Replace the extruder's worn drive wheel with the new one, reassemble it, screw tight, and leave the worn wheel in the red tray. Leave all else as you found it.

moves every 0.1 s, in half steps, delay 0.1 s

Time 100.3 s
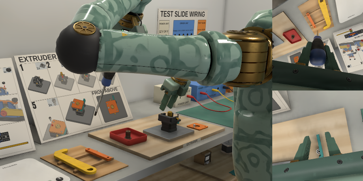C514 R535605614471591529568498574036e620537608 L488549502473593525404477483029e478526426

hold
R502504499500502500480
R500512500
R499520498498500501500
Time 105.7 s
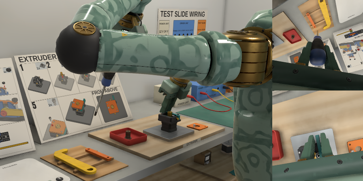C514 R531600583472592528570499572016e607535604 L488549502473593525404477483029e478526426

R515454504500500500540
R534450510499500498540
R553458517499500498540
R568482521497498500532
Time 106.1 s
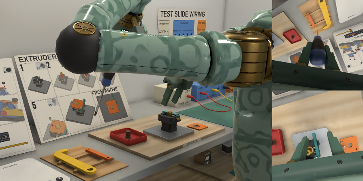C514 R536591585472592528569499572056e611530606 L488549502473593525404477483029e478526426

R576508522
R576538522499498498500
R568556521e565522509
R561566518498498497500
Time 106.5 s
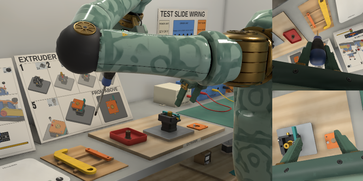C514 R551594590472592526568500573078e627530610 L488549502473593525404477483029e478526426

R555564515
R541548510
R527530508
R512514504
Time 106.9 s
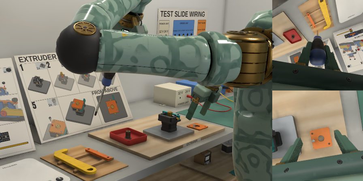C514 R561606592473593525568500573078e637536611 L488548502473593525404477483029e478526426

hold
hold
hold
R502508499500500500490
R502518499
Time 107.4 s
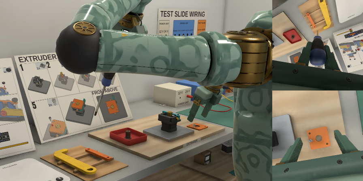C514 R562607593473593525568500573078e639537610 L488549502473593525404477483029e478526426

R500526500
R499528498
R502524499
R502516499
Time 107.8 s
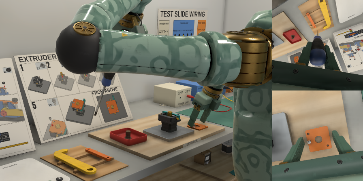C514 R562613593473593525568500573068e638539610 L488549502473593525404477483029e478526426

hold
R500502500
hold
R500500500500500500460
R502498499500500500460
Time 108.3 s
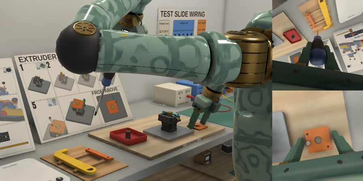C514 R562615593473593525568500573068e638541610 L488549502473593525404477483029e478526426

R502498499500500500460
R500498500500500500490
R500500500500500500490
R500500500500500500490
hold
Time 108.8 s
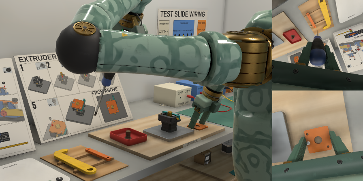C514 R562615593473593525568500573057e638541610 L488549502473593525404477483029e478526426

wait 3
R502494499
R502488499
R495474496
R489460491
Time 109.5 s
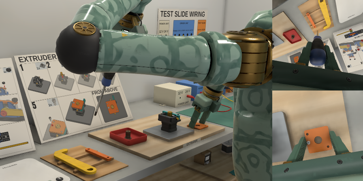C514 R562614593473593525568500573057e638540610 L488549502473593525404477483029e478526426

R477442482
R466428475500502500500e457458501
R458424468
R453426464
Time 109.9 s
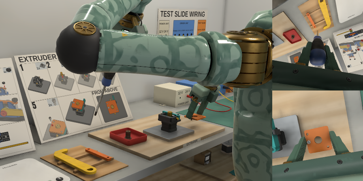C514 R557602590473593525568500573057e633535611 L488548502473593525404477483029e478526426

R445444460500502500500
R437462456
R431482450499502498500
R430496449
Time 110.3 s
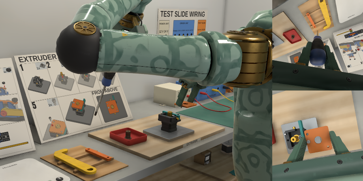C514 R546591582474593526569500572057e619528608 L488549502473593525404477483029e478526426

R444510458
R463518472501502502500
R484518487
R495514496
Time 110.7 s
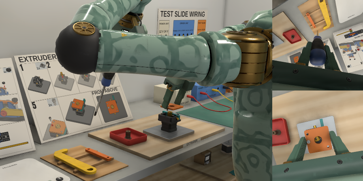C514 R534592573475593526570499571057e604529603 L488549502473593525404477483029e478526426

hold
hold
hold
R502500499498500501500
R502502499500500503500
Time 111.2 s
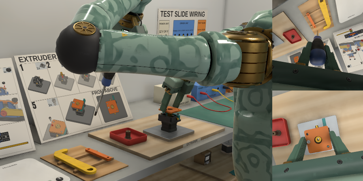C514 R534594572475593526570499571057e603530603 L488549502473593525404477483029e478526426

R500506500
R500508500
R500510500
R502510499
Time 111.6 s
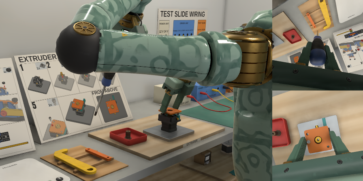C514 R534595572474593526570500571057e604531603 L488549502473593525404477483029e478526426

R502512499
R502512499
hold
hold
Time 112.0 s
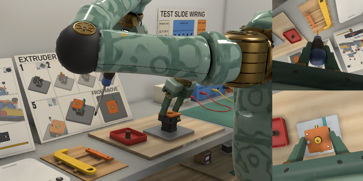C514 R534598572474593526570500571057e604533603 L488549502473593525404477483029e478526426

R502502499500500500513
hold
R500500500
hold
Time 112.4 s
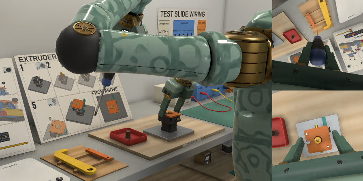C514 R534598572474593526570500571070e604533603 L488549502473593525404477483029e478526426

hold
R502490499
R503482500498500501500
R501470502497500502500
R502464503492502503520
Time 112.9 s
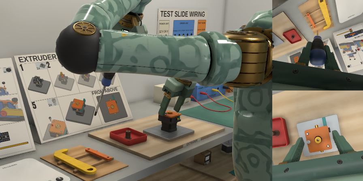C514 R534596572473593525570501571070e604532603 L488549502473593525404477483029e478526426

R507470507485502506500 L505498504498504501500
R511480512476504512500 L507498510498512504500
R511488516469504515500 L514498520498522504500
R511492516467504516500 L518500526495530503500
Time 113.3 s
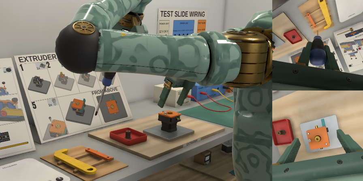C514 R535590574469594516571511569090e611532606 L488548503473593526404476486029e478526427

R511492516467504516500 L521500530493536505500
R511492516467504516500 L522498531493538505500
R511490516467506516500 L523498530495538503500
R511490516467506516500 L523498530495538503500
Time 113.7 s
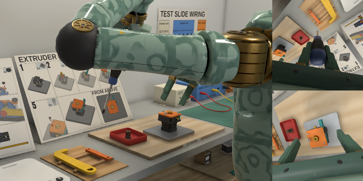C514 R537589577460591495571535561090e626540609 L492549509477593528404473511029e477525433

R513490515467504516500 L522498531495538506500
R513490518467504516500 L522498531495538506500
R513488518467504516500 L522498531495538506500
R511486516467504516500 L522498531495538503500
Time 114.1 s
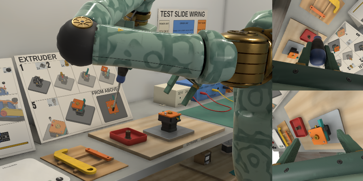C514 R539587581449583476568556548090e638545609 L496549516482594530412471538029e476525439

R511488516467504516500 L523498530495538503500
R511488516469504515500 L523500530493538505500
R509490513476504512500 L522500528495538506500
R505494507486504508500 L521498530496538505500
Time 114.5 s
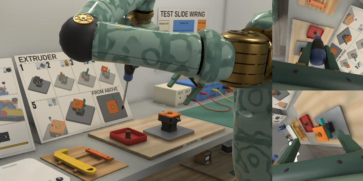C514 R542584585440569460563572531090e647549608 L501549522488595530427471562029e476523446

R502496503 L521498530496538505500
R502498499498500501500 L522498528493538505500
L523498530493538505500
L523498530493538505500
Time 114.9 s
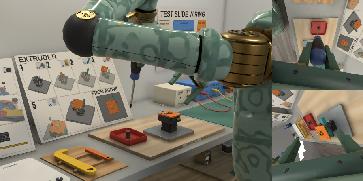C514 R542583586437565456561576525090e649551607 L505549528492596529448472581029e477522453

L522498528496538505500
R500498500 L522498528496538505500
L522500528495538503500
L521498530493538505500
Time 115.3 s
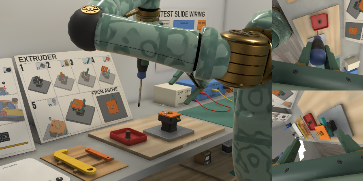C514 R542583586437565456561576525090e649551607 L510549535497597526473474593029e478519460

L521498530495538506500
L522498528496538505500
L522498528495538503500
L522498528493538505500
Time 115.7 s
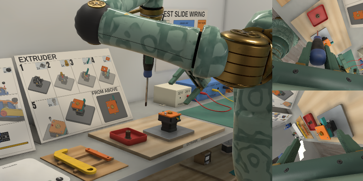C514 R542583586437564456561576525090e649551607 L514549541501598522501478598029e481517468

L521498530495538506500
L521500527496538505500
L521498527496538505500
L521498527493538505500
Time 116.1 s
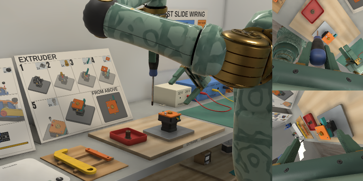C514 R542583586437565456561576525090e649551607 L518549547503599517529483594029e484514476

L521498530493538505500
L521498530496538505500
L519498528496538505500
L519498528495538506500
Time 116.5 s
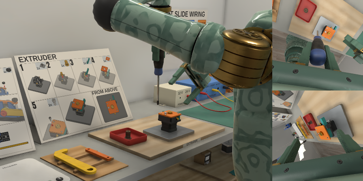C514 R542583586437565456561576525090e649551607 L522549554504599511554488583029e489510483

L522498528493538505500
L522498528495538503500
L519498528496538505500
L518498526496538505500
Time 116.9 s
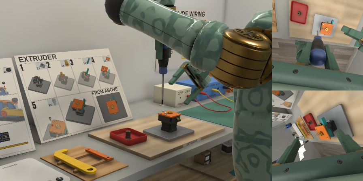C514 R542583586437565456561576525090e649551607 L526549560503600506575494566029e496507491

L518500526495536506500
L518504526495534503500
L514512520497526502500
L508520511500518503500
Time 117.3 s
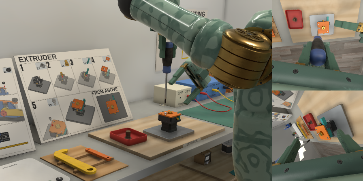C514 R542583586437565456561576525090e649551607 L530549565501600501590498544029e503504498

L503520505
L503516500
L502508499500500500500
hold
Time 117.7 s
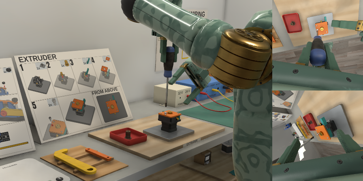C514 R542583586437564456561576525090e649551607 L531553567500600501593500536029e504506500

hold
hold
L500508497
L501516494
L499516496
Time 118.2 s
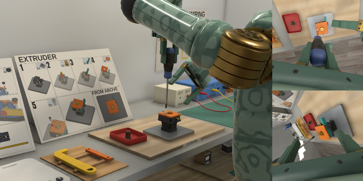C514 R542583586437564456561576525090e649551607 L531554567500600501593500536029e504506500

L500510497
L502508499
L502506499500502500500
L500506500500506500500
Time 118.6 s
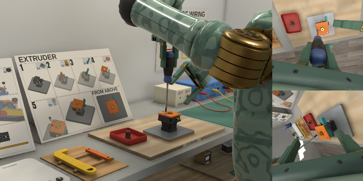C514 R542583586437564456561576525090e649551607 L531557567500600501593500536029e503508499

L500506497500516500500
L500504497500550500500
L502504499498582501500
L500504500498600501500
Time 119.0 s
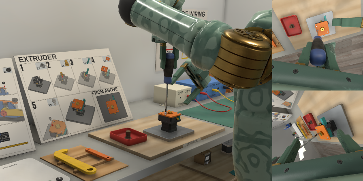C514 R542583586437564456561576525090e649551607 L531558567500600502598500521029e503508499

L500504500498604501500e503496500
L500504497498604501500
L500504497498604501500
L500504497498604501500
